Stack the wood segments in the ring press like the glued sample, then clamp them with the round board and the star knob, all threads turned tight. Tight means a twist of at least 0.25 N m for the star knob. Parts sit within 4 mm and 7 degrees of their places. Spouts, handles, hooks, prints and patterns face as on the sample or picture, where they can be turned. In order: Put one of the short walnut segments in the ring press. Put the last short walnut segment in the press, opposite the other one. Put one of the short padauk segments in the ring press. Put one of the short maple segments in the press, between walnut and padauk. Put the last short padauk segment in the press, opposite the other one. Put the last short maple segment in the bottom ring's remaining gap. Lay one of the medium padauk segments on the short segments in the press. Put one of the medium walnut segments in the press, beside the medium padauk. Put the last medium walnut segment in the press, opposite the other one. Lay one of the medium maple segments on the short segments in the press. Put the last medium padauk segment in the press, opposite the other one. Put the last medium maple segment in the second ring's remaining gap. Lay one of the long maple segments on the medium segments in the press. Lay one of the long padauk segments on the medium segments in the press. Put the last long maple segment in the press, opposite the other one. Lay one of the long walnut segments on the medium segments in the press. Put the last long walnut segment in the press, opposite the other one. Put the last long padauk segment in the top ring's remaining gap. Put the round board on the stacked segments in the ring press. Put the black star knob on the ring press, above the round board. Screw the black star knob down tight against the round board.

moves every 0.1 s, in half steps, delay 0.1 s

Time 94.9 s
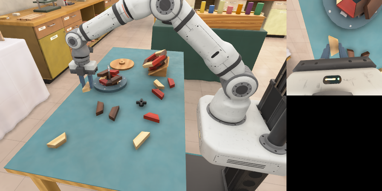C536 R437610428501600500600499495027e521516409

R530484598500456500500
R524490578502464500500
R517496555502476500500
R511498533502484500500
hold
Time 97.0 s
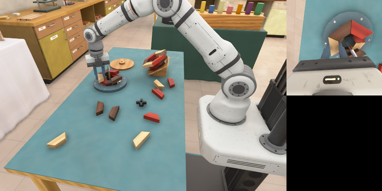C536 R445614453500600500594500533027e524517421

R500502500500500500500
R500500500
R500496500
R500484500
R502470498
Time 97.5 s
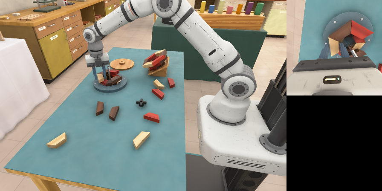C536 R445614453501600500594499533036e524517421

R511454489500496500500
R524444476500492500500
R544450454500484500500
R563464435500478500500
R576480424500474500500
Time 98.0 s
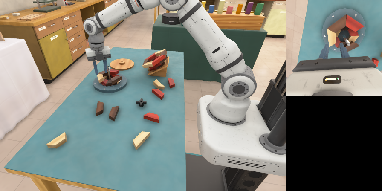C536 R450604448501600500592499539036e530509418

R580492421500472500500
R580502419500472498500
R580506419500472498500
R580510419500472498500
R580512419498472500510
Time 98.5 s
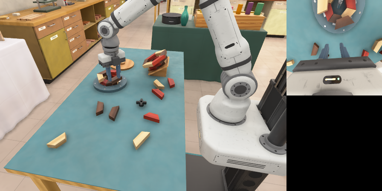C536 R470602428501600501580499560036e547495406

R580516419498472500500
R580518421500472500500
R578520421500472498500
R578522421500474498500
R578524421498474498500
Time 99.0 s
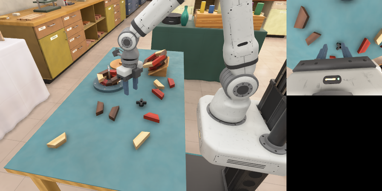C536 R491606407500600501562499578046e562488398

R576524424498474500500
R567524430500476500500
R556522443500480500500
R537518461498486498500
R524512476498492498500
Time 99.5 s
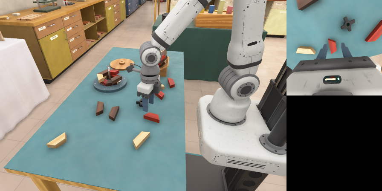C536 R509612389500600501543499590046e572485393

R509506489
hold
R500500500500500500500
hold
hold
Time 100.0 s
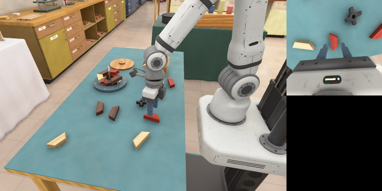C536 R512614386501600501540499592046e573485392

R500514500
R500528500
R500536500
R500534500
R500528500
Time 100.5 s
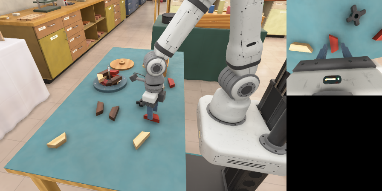C536 R513620385501600500540499592046e569486391

R500520500
hold
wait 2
R500500500500500500460
R500500500500500500460
R500500500500500500460
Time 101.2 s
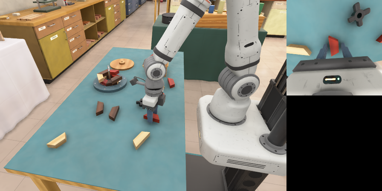C536 R513623385501600500540499592046e564487391

R500500500500500500460
R500500500500500500465
hold
hold
hold
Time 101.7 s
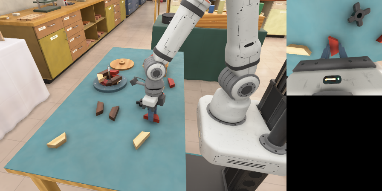C536 R513623385501600500540499592027e564487391

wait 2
R500486500
R498472502
R489460513500498500500
R474456528500496500500
R452456548500494500500
R435458565500492500500
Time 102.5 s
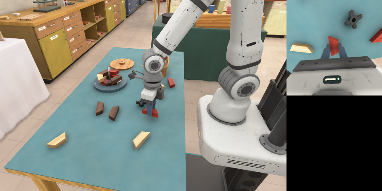C536 R510616388501600500539499592027e569486392

R426464576500492500500
R424472578502492500500
R424476578502492500500
R422478579502492500500
R422482579500492502500
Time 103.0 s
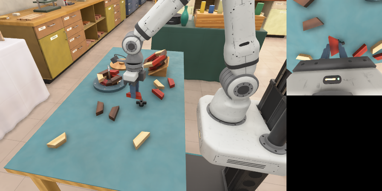C536 R492607407501600500532499595027e562488398

R422486579500490502500
R422488581500490500500
R422490581502492500500
R422494579502492502500
R424498576500492502500
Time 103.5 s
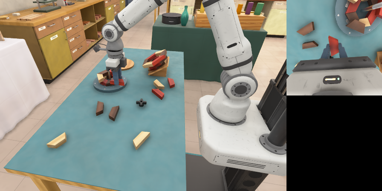C536 R471604427502600500525500597027e547496407

R433506570500492502500
R444514557500494500500
R465516537502496500500
R482516520
R495510506
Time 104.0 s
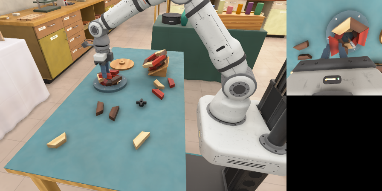C536 R455606443501600500519500598027e534506415

hold
hold
hold
R500510498
R500522500
R500528502
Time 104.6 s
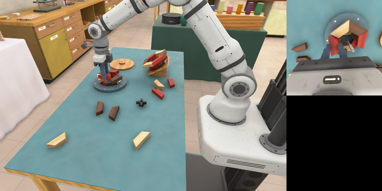C536 R454608444501600501519499598027e532507416

R500524504
R500518502
R500516502
R502512502
R502506502
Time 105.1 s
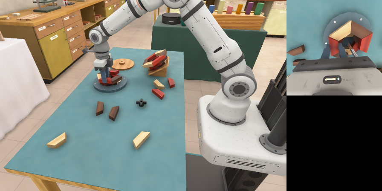C536 R454614444501600501519499598027e530509417

R500502500
hold
hold
R500500500500500500510
R500500500500500500509
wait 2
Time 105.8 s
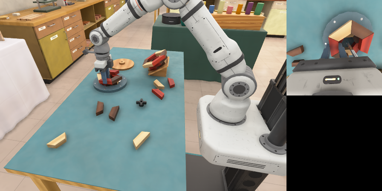C536 R454615445501600501519499598028e530509417

hold
hold
R500492500
R500478500
R500460500
R502444500
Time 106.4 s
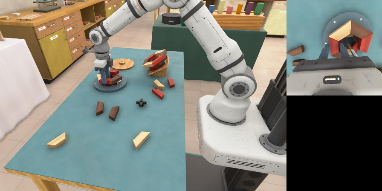C536 R454613445501600501519499598036e531509417

R497442488500496500500
R492450471500490500500
R481466443500480500500
R473482418500472500500
R468494400500466500500
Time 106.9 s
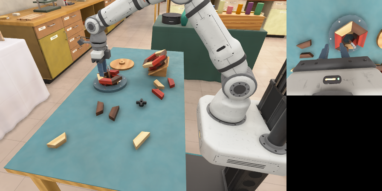C536 R452600439501600501511499599036e534505413

R465502394500464500500
R465508392500464500500
R465512394498464500500
R465516394498464500500
R465518396500464500500
